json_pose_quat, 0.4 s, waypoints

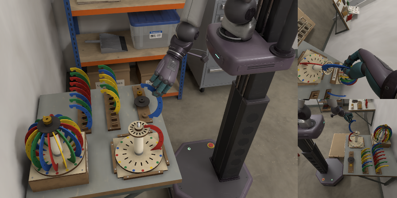R 412 184 331, 49 -10 -87, 29 95 6, 0, tips 15 37 124, 24 52 125, 7 52 125, -9 38 59, -21 40 55. Base. Camera 593 923 991, -15 -72 -67, -98 19 1
{"arm": {"position": [0.412, 0.184, 0.331], "rotation": [0.258, 0.152, 0.954, -0.009], "gripper": 0.000, "thumb": [0.015, 0.037, 0.124], "index": [0.024, 0.052, 0.125], "middle": [0.007, 0.052, 0.125], "ring": [-0.009, 0.038, 0.059], "little": [-0.021, 0.040, 0.055]}, "base": [0.000, 0.000, 0.000]}

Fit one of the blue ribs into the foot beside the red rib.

{"arm": {"position": [0.388, 0.238, 0.262], "rotation": [0.254, 0.183, 0.949, -0.017], "thumb": [0.016, 0.049, 0.120], "index": [0.022, 0.046, 0.122], "middle": [0.006, 0.047, 0.122], "ring": [-0.010, 0.038, 0.059], "little": [-0.020, 0.040, 0.055]}}
